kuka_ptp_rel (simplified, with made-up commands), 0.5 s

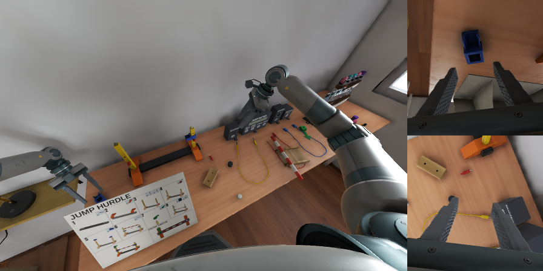R joints 57 48 -44 101 -97 96 -33, 623 -280 311, 9 33 -94, 97 -24 0, 60. L joints 73 61 -116 67 -54 77 35, 447 510 73, -43 -40 -81, 69 -73 0, 66. Torso joints 825. Base. Head -9 48. Camera 134 -11 788, 66 -10 -75, -15 -99 0

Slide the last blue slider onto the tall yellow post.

L: PTP_REL {A1 -4.81, A2 -2.66, A3 -0.16, A4 -3.62, A5 2.48, A6 -3.39, A7 -2.62}
